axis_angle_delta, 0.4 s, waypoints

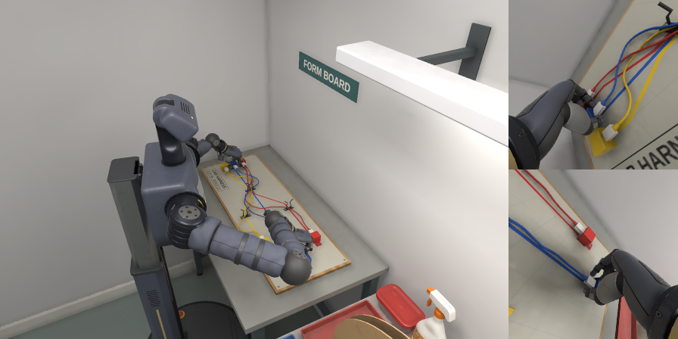R 473 -69 29, 5 -19 -98, 97 25 0, 13, tips 16 27 124, 15 67 126, 7 43 72, -10 40 65, -21 39 60. L 307 608 29, -1 25 -97, -100 -8 -1, 12, tips 18 -28 124, 15 -66 126, 6 -45 63, -10 -42 56, -22 -41 51. Base. Camera 140 -1065 1148, 13 81 -57, 98 -19 -4

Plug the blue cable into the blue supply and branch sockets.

right position: 0.0 0.0 0.1; gripper: 1.3; thumb: 0.0 0.0 0.0; index: 0.0 0.0 0.0; middle: -0.1 0.1 0.2; ring: 0.0 0.0 0.1; little: 0.0 0.0 0.0
left position: 0.1 -0.1 -0.1; gripper: 2.2; thumb: -0.4 0.8 0.1; index: 0.0 -0.6 0.0; middle: 0.0 0.1 1.0; ring: 0.0 0.2 0.7; little: 0.0 0.1 0.6
base: 0.0 0.0 0.0
